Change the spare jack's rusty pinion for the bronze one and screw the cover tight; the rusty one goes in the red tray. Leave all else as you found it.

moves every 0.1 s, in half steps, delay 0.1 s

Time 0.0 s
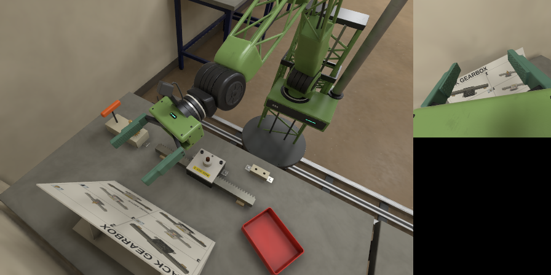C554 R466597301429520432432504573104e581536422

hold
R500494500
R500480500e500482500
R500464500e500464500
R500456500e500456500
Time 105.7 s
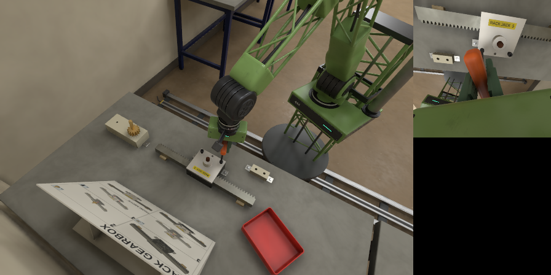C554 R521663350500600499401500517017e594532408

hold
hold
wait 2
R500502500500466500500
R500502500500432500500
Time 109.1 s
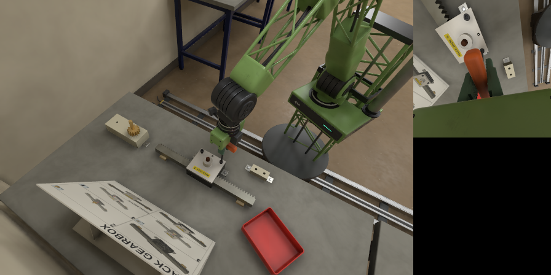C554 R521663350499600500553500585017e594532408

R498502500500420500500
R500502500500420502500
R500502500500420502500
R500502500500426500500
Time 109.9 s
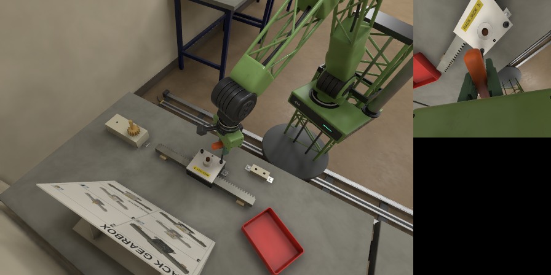C554 R521663350500600500456500590017e595532408

R500486500499548502500
R498496499500570500500
R500500500500578500500
R500500500500578500500
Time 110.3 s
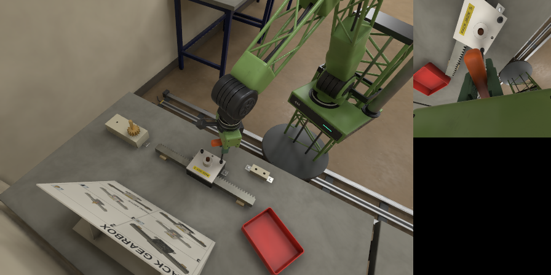C554 R521661350499600500493500600017e595531409

R500498500500578500500
R500500500500578500500
R500500500500578500500
R500498500500578500500
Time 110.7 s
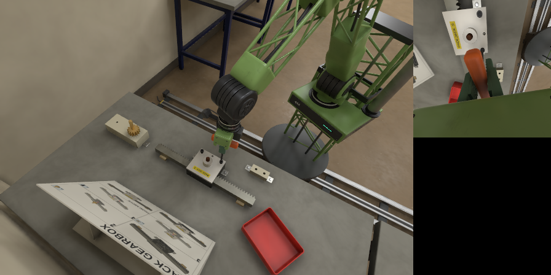C554 R521661350499600500544500590017e595531409

R500500500500578500500
R500500500500580500500
R500500500500580498500
R500500500500580498500
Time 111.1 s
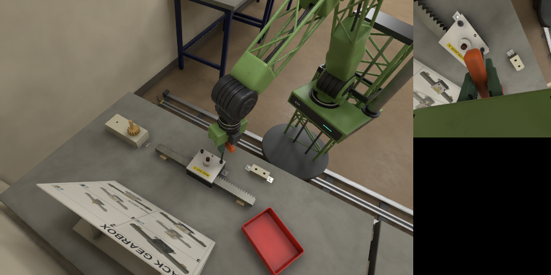C554 R521661350500600500591500541017e595531409

R500500500500580500500
R500500500500582500500
R500500500500582500500
R500500500500582500500
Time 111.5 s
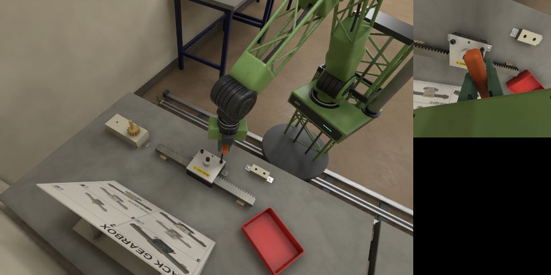C554 R521661350500600500598500481017e595531409

R500500500500582500500
R500500500500582500500
R500500500500582500500
R500500500500580500500
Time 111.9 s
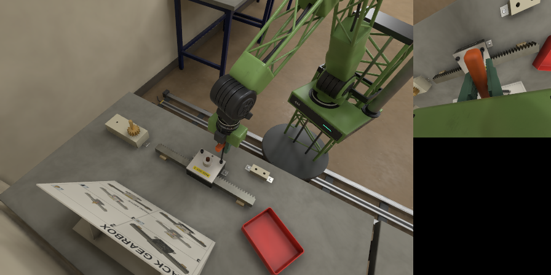C554 R521661350500600500573500432017e595531409

R500498500500580500500
R500498500500582500500
R502500500500582500500
R500500500500582500500
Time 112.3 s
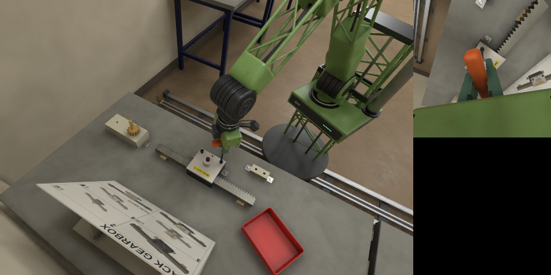C554 R521661350500600500512500401017e595531409

R500500500500582500500
R500500500500582500500
R500500500500580500500
R500500500500578500500
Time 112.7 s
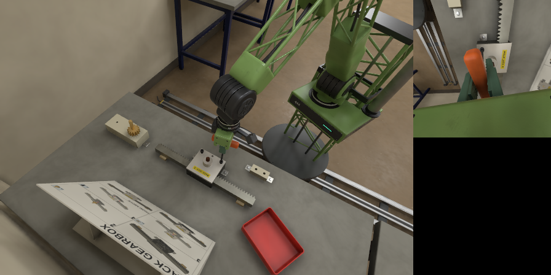C554 R521661350500600500451500413017e595531409

R500500500500578500500
R500500500500580500500
R500498500500580500500
R500498500500578500500
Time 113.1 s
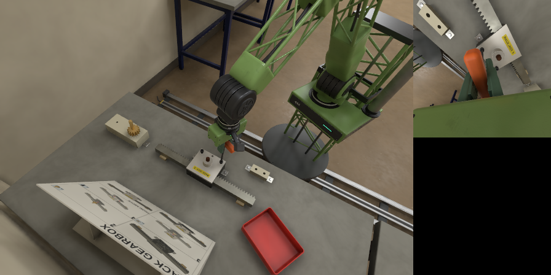C554 R521661350500600500410500456017e595531409

R500500500500578500500
R500500500500578500500
R500504500500554500500
R500510500500522500500
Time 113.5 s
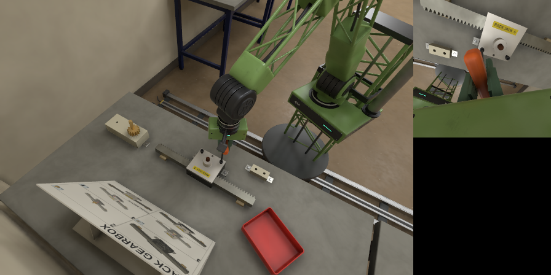C554 R521661350500600499401500512017e595531409

R500512500
R500508500
R500504500
hold
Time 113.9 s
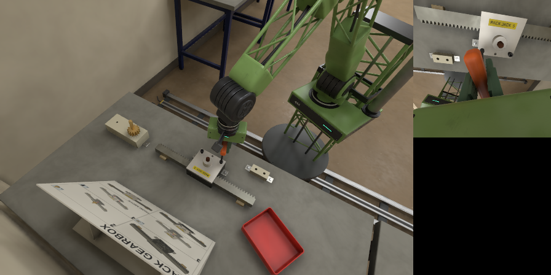C554 R521663350500600499401500517017e594532408

hold
R500502500500466500500
R500502500500432500500
R500502500500422500500
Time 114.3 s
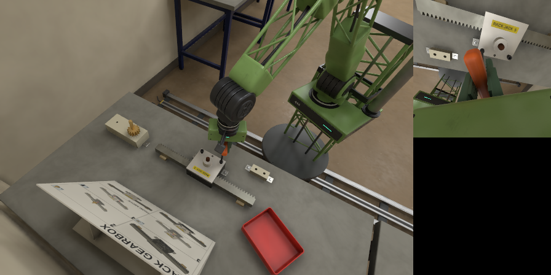C554 R521663350500600500400500491017e594532408

R500502500498422500500
R500502500498420500500
R500502500500420502500
R500502500500420502500
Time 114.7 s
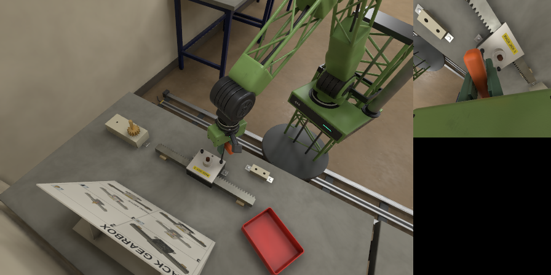C554 R521663350500600499423500436017e594532408

R500502500500420500500
R500502500500422500500
R500502500500422500500
R498502500500420500500
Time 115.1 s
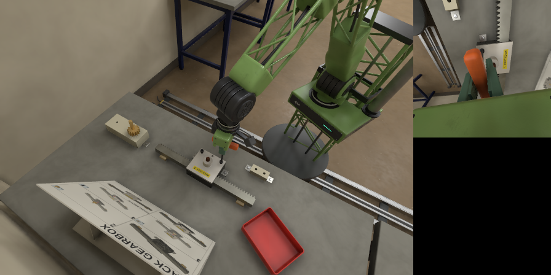C554 R521663350500600499473500404017e594532408

R498502500500420500500
R500502500500420502500
R500502500500422502500
R500502500500422500500
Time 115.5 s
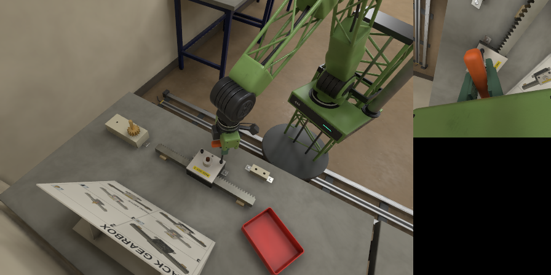C554 R521663350500600500526500404017e594532408

R498502500500420500500
R500502500500420500500
R500502500500422502500
R500502500500422502500
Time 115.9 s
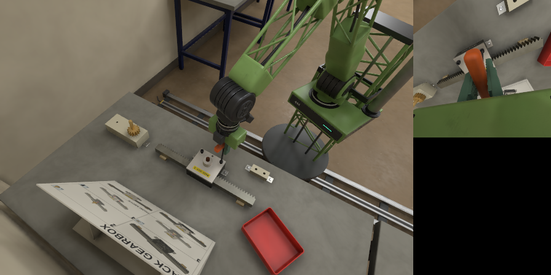C554 R521663350501600500577499436017e594532408

R498502500500420500500
R498502499502420500500
R500502500500422500500
R500502500500422502500
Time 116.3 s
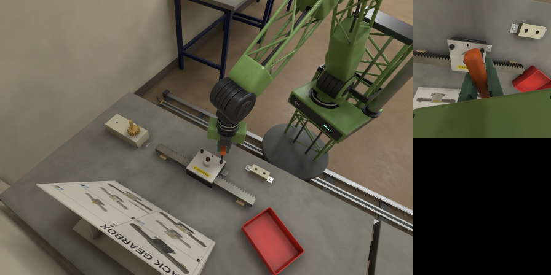C554 R521663350501600501600499491017e594532408

R500502500500420500500
R498502499500420500500
R498502500500420500500
R500502500500422502500
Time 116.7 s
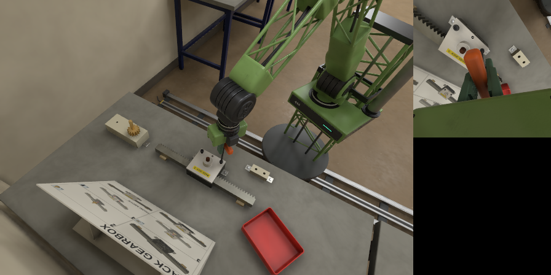C554 R521663350500600500583499556017e594532408

R500502500500422502500
R498502500500420500500
R498502500500420500500
R500502500500422500500
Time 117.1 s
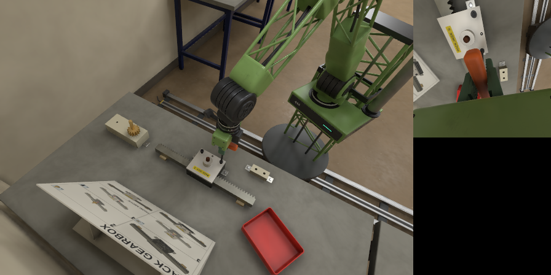C554 R521663350500600500536500593017e594532408

R500502500500422502500
R500502500500420500500
R500502500500424500500
R498502500500438500500
